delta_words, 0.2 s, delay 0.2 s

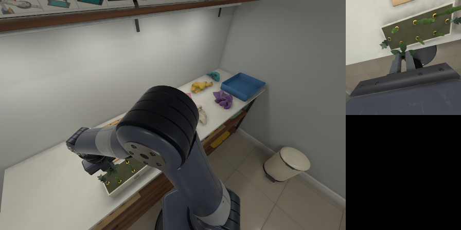R -273 564 214, 1 100 1, 74 -1 67, 15. Base. Camera 774, 0 72 69, 100 0 0

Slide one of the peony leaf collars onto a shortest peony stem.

R left 4 down 19 near 11 cw 1 close 14 B500500500
